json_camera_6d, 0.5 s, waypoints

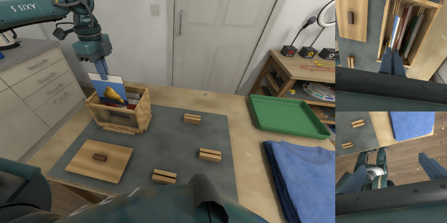R 352 -65 78, 0 71 70, 98 15 -15, 110. L -222 -127 473, 0 71 70, 22 -68 70, 3. Base. Head 13 45. Camera 522, 0 -71 -70
{"right": {"position": [0.352, -0.065, 0.078], "rotation": [0.218, -0.687, 0.694, 0.976, 0.153, -0.155], "gripper": 0.110}, "left": {"position": [-0.222, -0.127, 0.473], "rotation": [-0.975, -0.153, 0.158, 0.220, -0.682, 0.697], "gripper": 0.003}, "base": [0.000, 0.000, 0.000], "head": [0.220, 0.780]}

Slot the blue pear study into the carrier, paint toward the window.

{"right": {"position": [0.352, -0.065, 0.078], "rotation": [0.218, -0.687, 0.693, 0.976, 0.153, -0.155], "gripper": 0.110}, "left": {"position": [-0.222, -0.071, 0.528], "rotation": [-0.976, -0.153, 0.158, 0.220, -0.683, 0.697], "gripper": 0.000}, "base": [0.000, 0.000, 0.000], "head": [0.217, 0.780]}
